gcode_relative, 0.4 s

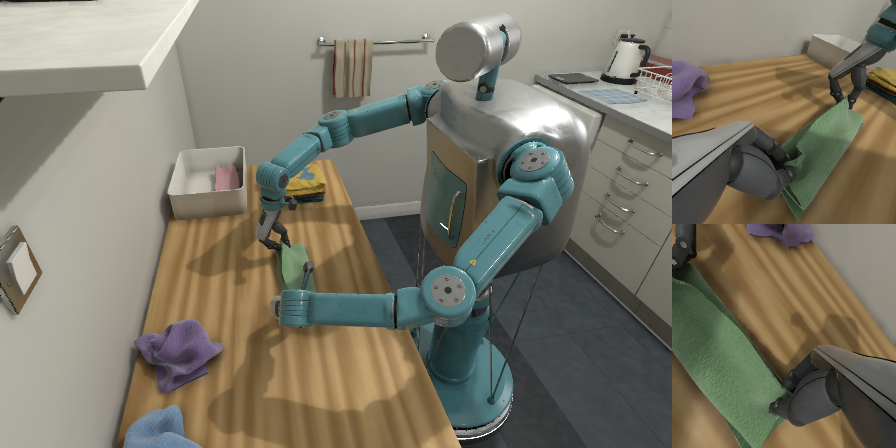R 553 -119 40, -51 -8 -86, 85 12 -52, 0, tips 15 38 124, 21 48 125, 5 48 125. L 538 123 39, -58 -51 -63, -81 46 37, 0, tips 19 -48 120, 21 -57 125, 5 -51 122. Base. Camera 625 849 772, -19 -81 -56, -97 22 0

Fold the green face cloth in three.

T1 G91 G1 X0.4 Y0.2 Z-1.2 A0.0 B0.8 C0.0 S0.0
T2 G91 G1 X0.3 Y-0.1 Z-0.8 A-0.4 B0.9 C-0.7 S0.0
T2 M100 (thumb) 0.1 -1.7 -0.9
T2 M100 (index) -0.3 1.3 0.2
T2 M100 (middle) -0.3 1.3 -0.1
